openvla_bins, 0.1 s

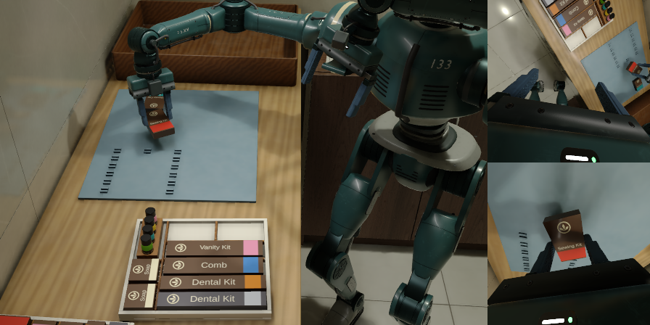R -228 -119 1559, 9 87 48, 90 -28 34, 57. L 166 -133 1144, -31 78 54, -66 -59 47, 110. Base. Camera 956, 0 -78 -62

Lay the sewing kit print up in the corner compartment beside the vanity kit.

138 138 115 127 119 120 127 128 128 128 128 128 128 255 128 128 128
